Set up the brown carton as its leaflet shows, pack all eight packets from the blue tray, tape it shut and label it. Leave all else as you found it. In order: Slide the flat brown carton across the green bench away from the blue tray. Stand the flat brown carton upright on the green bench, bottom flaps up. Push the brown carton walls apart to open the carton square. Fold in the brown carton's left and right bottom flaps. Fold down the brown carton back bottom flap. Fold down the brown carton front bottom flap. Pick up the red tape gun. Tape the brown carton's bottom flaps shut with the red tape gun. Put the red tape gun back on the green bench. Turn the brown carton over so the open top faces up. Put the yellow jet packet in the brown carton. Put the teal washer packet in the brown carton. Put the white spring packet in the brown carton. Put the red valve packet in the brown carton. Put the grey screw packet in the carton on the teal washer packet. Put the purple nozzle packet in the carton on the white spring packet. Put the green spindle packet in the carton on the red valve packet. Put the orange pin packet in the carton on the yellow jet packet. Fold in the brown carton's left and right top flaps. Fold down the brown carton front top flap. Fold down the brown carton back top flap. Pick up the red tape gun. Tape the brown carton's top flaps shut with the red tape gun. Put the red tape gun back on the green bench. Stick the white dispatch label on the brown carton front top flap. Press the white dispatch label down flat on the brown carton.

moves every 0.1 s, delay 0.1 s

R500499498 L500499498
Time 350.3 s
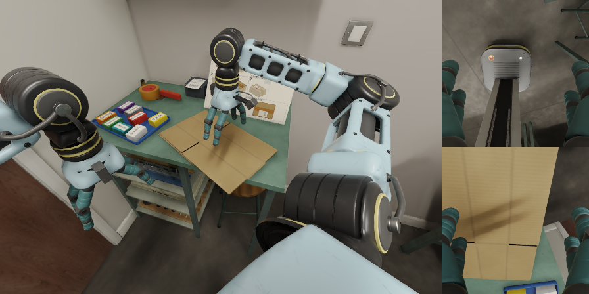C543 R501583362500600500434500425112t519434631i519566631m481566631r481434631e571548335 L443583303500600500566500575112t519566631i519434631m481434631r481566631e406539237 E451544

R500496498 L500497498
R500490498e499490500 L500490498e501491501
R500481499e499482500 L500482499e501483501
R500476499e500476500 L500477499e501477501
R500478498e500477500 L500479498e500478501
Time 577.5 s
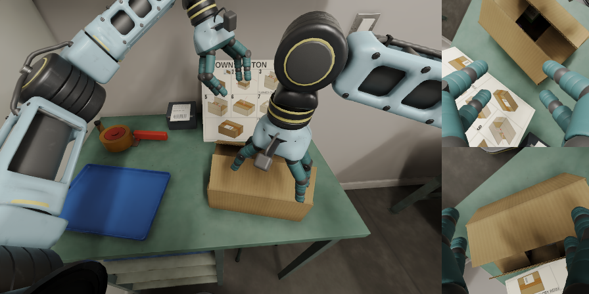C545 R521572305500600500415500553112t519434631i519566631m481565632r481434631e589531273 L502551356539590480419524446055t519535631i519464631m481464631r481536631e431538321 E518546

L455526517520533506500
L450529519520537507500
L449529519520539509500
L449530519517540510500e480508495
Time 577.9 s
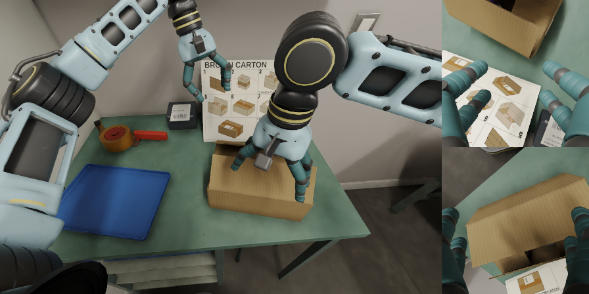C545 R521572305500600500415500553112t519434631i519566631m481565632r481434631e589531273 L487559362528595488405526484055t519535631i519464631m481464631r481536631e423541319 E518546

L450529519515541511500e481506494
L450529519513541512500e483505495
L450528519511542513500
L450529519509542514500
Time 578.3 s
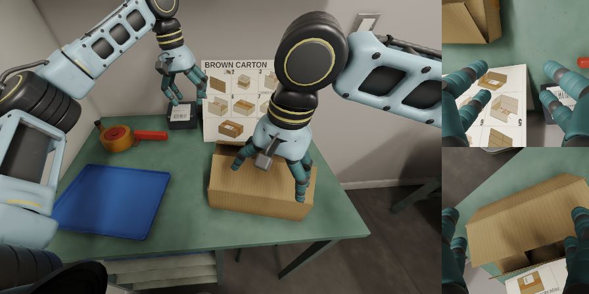C545 R521572305500600500415500553112t519434631i519566631m481565632r481434631e589531273 L470570369513599495406514532055t519535631i519464631m481464631r481536631e416544317 E518546

L451529519506542515500
L452529519503542516500
L452528518501542516500
L453528518498542516500
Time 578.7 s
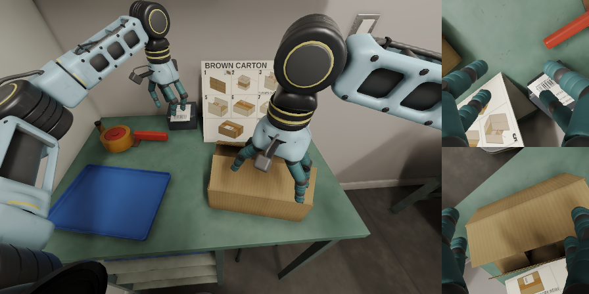C545 R521572305500600500415500553112t519434631i519566631m481565632r481434631e589531273 L454580376496600499431498572055t519535631i519464631m481464631r481536631e413547316 E518546

L453527518496542516500
L454527519494541516500
L455527518493540516500
L459524516492536515500
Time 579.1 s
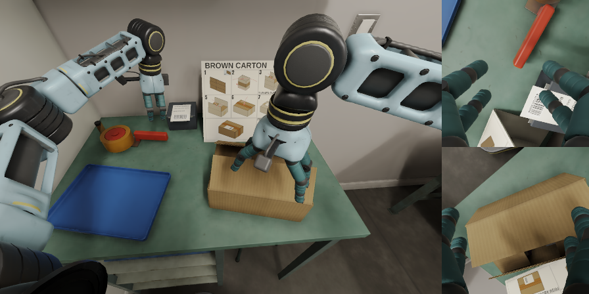C545 R521572305500600500415500553112t519434631i519566631m481565632r481434631e589531273 L438589383479598501472494596055t519535631i519464631m481464631r481536631e413549316 E518546

L466520513493530513500
L478512508495520508500
hold
hold
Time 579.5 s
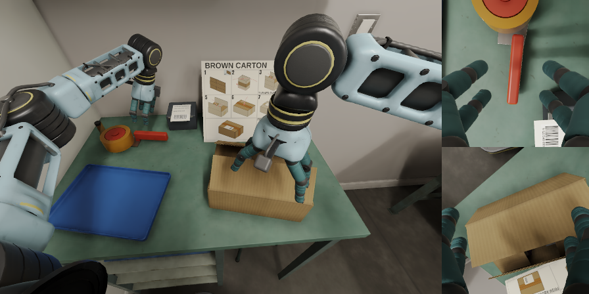C545 R521572305500600500415500553112t519434631i519566631m481565632r481434631e589531273 L427595387467594501504500600055t519535631i519464631m481464631r481536631e413550316 E518546

hold
hold
hold
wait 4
L497513499500501501500e500502499
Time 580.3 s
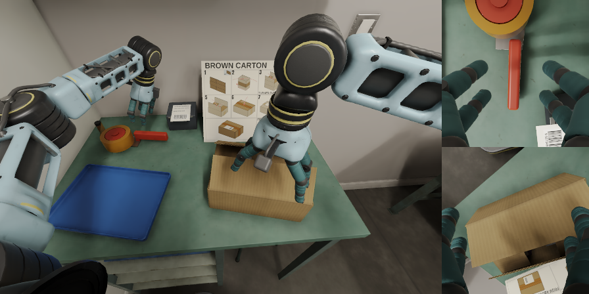C545 R521572305500600500415500553112t519434631i519566631m481565632r481434631e589531273 L427595387467594502506500600055t519535631i519464631m481464631r481536631e413550316 E518546

L492528499
L488541499500502500500
L487543499
L487540499
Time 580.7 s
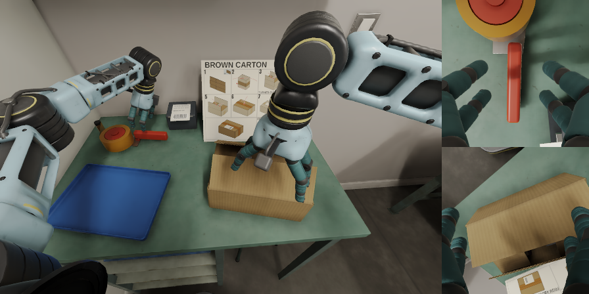C545 R521571305500600500415500553112t519434631i519566631m481565632r481434631e589531273 L423606388466594502507500600055t519535631i519464631m481464631r481536631e412553316 E518546

L488534499501501500500
L489530499
L491526499
L494518499
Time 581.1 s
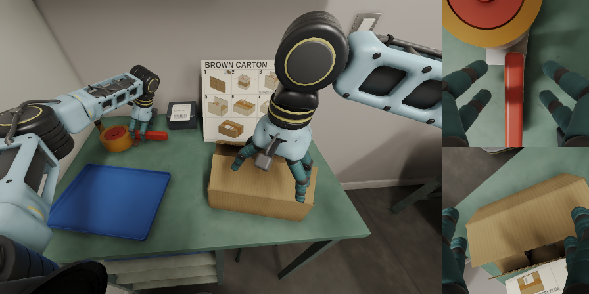C545 R521571305500600500415500553112t519434631i519566631m481565632r481434631e589531273 L420617388466594503508500600055t519535631i519464631m481464631r481536631e410557315 E518546

L497510499
hold
Lt500495500i500505500m500505500r500495500
hold
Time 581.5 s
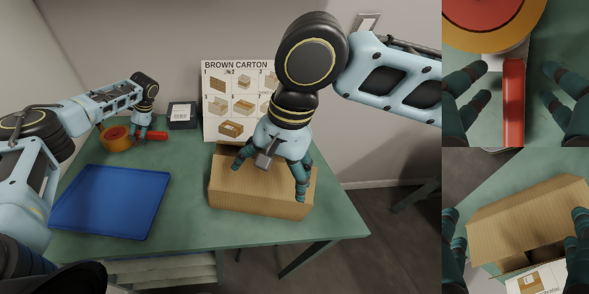C545 R521571305500600500415500553112t519434631i519566631m481565632r481434631e589531273 L419619388466594503508500600054t519535631i519465631m481465631r481535631e410558315 E518546

Lt500495500i500505500m500505500r500495500
Lt500495500i500505500m500505500r500495500
Lt500495500i500505500m500505500r500495500
Lt500495500i500505500m500505500r500495500
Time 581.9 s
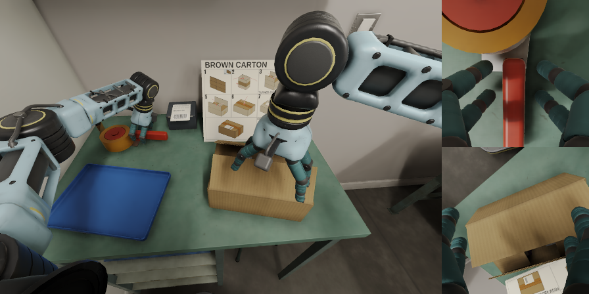C545 R521571305500600500415500553112t519434631i519566631m481565632r481434631e589531273 L419619388466594503508500600041t519528631i519471631m481471631r481529631e410558315 E518546

Lt500495500i500505500m500505500r500495500
Lt500495500i500505500m500505500r500495500
Lt500495500i500505500m500505500r500495500
Lt500495500i500505500m500505500r500495500
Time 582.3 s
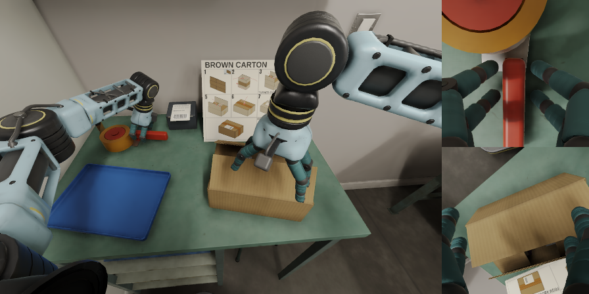C545 R521571305500600500415500553112t519434631i519566631m481565632r481434631e589531273 L419619388466594503508500600029t519522631i519476631m481476631r481524631e410558315 E518546

Lt500495500i500505500m500505500r500495500
Lt500495500i500505500m500505500r500495500
Lt500495500i500505500m500505500r500495500
Lt500495500i500501500m500501500r500495500
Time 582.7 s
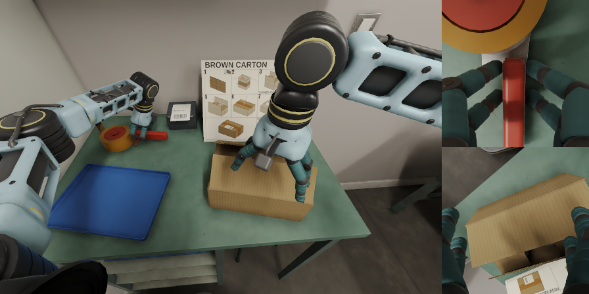C545 R521571305500600500415500553112t519434631i519566631m481565632r481434631e589531273 L419619388466594503508500600019t519516631i519481631m481481631r481518631e410558315 E518546

Lt500501500r500495500
Lt500498499i500503499m500503499r500499499
Lt500486494i500523491m500523491r500482492
Lt500474487i500539478m500539478r500465479
Lt500468479i500546465m500546465r500456466
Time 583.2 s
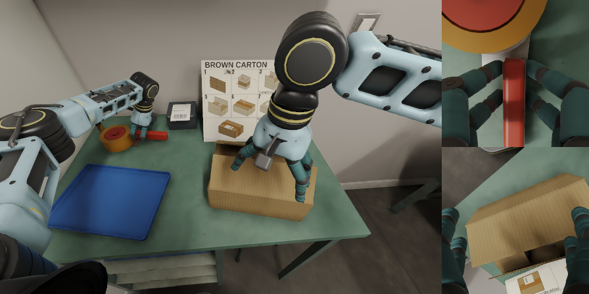C545 R521571305500600500415500553112t519434631i519566631m481565632r481434631e589531273 L419620388466594503508500600016t519515631i519483631m481483631r481515631e410558315 E518546

Li500545466m500545466
Lt500469480r500457467
Lt499469481
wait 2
R495494510503510504500t500502501i500497501m500497501r500503501 L500480498
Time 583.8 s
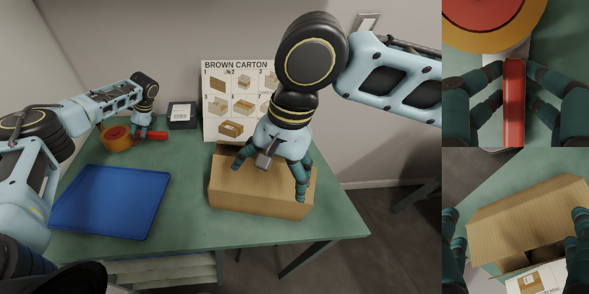C545 R521571305500600500415500553112t519434631i519566631m481565632r481434631e589531272 L419619388466594503508500600015t518514630i519483631m481483631r481514630e410558315 E518546

R488488523506520508500t500507502i500490503m500490503r500510503 L500461498
R481481537509532512500t500502501i500497501m500497501r500503501 L500441498
R477478544510537515500t500506502i500490503m500491503r500510503 L501430498e503474502
R478478544510537515500t500499499i500503498m500503498r500497498 L501426498e506473503
